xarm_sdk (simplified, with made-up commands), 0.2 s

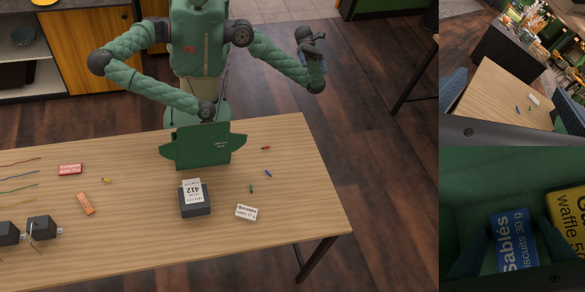R 823 87 22, 52 10 -85, 20 -98 1, 64. L 531 547 302, 99 14 -10, 17 -89 43, 110. Base. Camera 1783 81 1423, -58 3 -81, 0 100 4
right.set_servo_cartesian([823.0, 86.6, 21.6, 179.6, -32.1, 11.8])
right.set_gripper_position(496)
left.set_servo_cartesian([531.1, 547.3, 301.5, 103.2, -64.0, 86.1])
left.set_gripper_position(850)
base.move(0.0, 0.0, 0.0)

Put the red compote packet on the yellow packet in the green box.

right.set_servo_cartesian([822.5, 86.4, 25.6, 179.6, -32.1, 11.8])
left.set_servo_cartesian([531.1, 547.2, 301.6, 103.1, -64.1, 86.2])
